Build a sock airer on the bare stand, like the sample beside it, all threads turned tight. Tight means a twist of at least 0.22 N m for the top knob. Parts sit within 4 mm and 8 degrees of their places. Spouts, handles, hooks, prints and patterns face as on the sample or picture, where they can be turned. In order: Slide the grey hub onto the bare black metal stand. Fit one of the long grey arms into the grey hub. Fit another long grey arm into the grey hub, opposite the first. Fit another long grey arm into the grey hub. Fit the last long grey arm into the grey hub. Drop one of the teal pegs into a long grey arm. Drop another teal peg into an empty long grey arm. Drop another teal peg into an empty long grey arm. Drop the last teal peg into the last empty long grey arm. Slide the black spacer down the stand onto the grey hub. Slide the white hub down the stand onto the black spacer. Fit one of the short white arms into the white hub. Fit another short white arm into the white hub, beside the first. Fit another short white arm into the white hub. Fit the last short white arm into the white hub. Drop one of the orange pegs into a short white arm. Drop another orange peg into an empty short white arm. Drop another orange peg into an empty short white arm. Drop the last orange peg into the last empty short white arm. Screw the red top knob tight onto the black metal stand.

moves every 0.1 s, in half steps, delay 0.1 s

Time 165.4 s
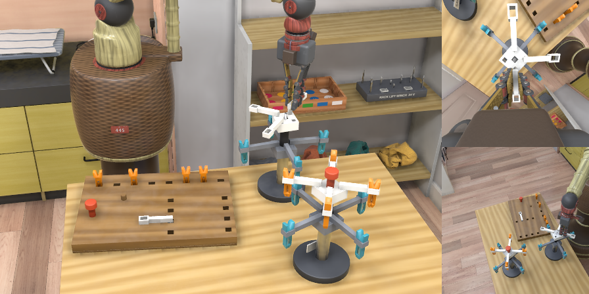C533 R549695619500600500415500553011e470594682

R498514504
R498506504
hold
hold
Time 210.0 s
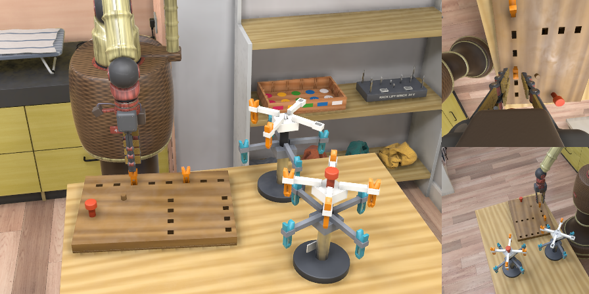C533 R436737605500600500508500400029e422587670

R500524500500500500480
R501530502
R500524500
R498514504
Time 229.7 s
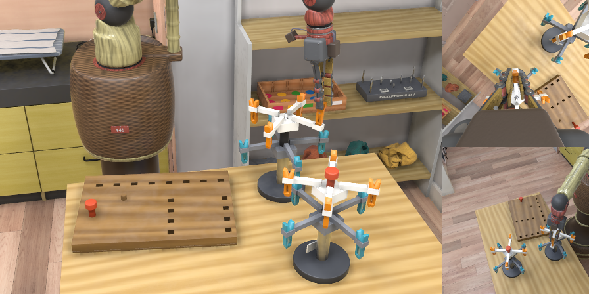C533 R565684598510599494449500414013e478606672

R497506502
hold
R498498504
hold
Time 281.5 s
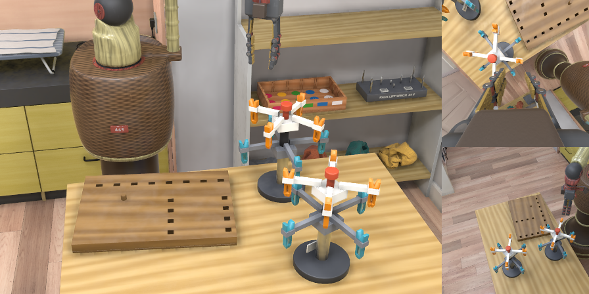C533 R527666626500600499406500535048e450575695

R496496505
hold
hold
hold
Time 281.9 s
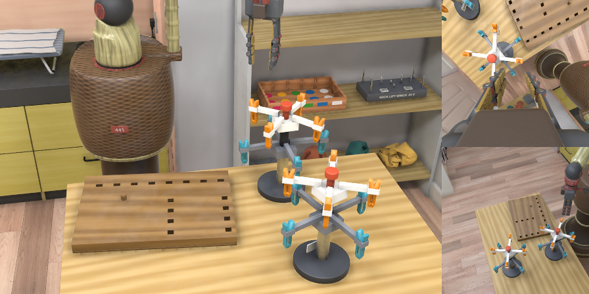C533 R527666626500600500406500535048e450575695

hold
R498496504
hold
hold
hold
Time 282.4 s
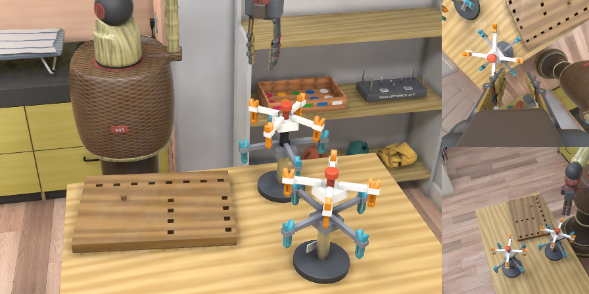C533 R527666626500600500406500535048e450575695

hold
hold
hold
hold
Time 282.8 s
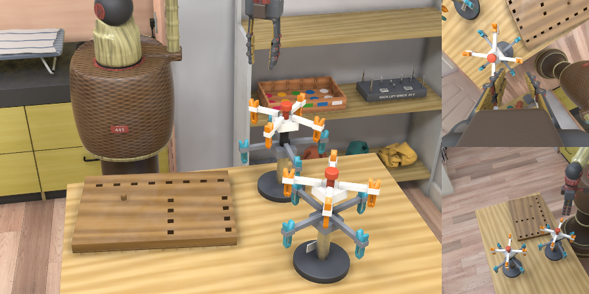C533 R527666626500600500406500535048e450575695

hold
hold
hold
hold
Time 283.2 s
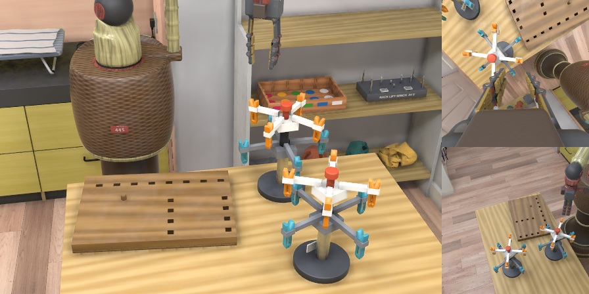C533 R527666626500600500406500535048e450575695

done
